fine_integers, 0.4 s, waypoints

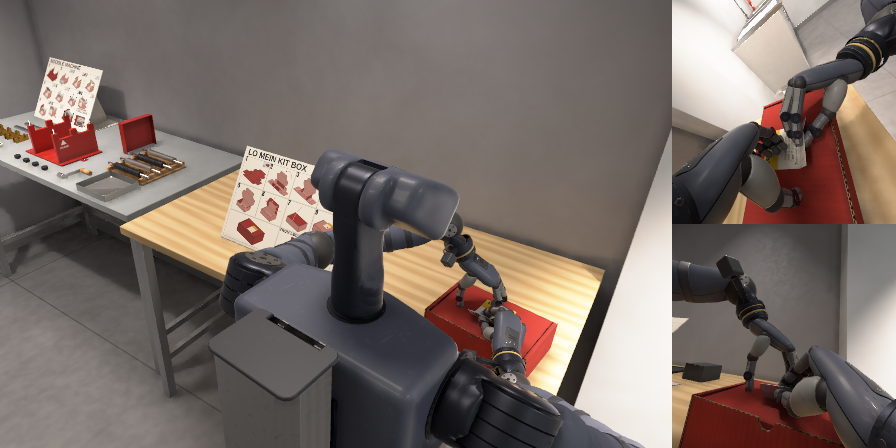R 553 -8 903, 57 69 -45, 64 -3 77, 0, tips 15 42 123, 17 52 125, 4 51 125, -13 49 121, -27 49 110. L 589 26 896, -1 3 -100, -37 93 3, 58, tips 15 -9 124, 21 -82 125, 4 -83 125, -12 -85 122, -28 -87 109. Base. Camera -426 -332 1696, 68 54 -50, 63 -78 2
55269,-753,90316,15100,21252,16038,0,1525,4174,12341,1666,5178,12472,424,5119,12545,-1264,4874,12104,-2742,4904,10963,58939,2649,89554,-5998,30822,518,5833,1509,-939,12429,2095,-8236,12480,411,-8309,12522,-1219,-8504,12158,-2766,-8660,10885,0,0,0

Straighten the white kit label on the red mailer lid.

55459,-767,89896,15192,21304,15992,0,1422,5576,11740,1927,3745,11827,398,4693,12367,-1156,4536,11889,-2749,4945,10963,58936,2888,88514,-5991,30909,835,5944,1514,-949,12431,2095,-8536,12580,423,-8443,12562,-1217,-8520,12160,-2770,-8674,10882,-6,0,10
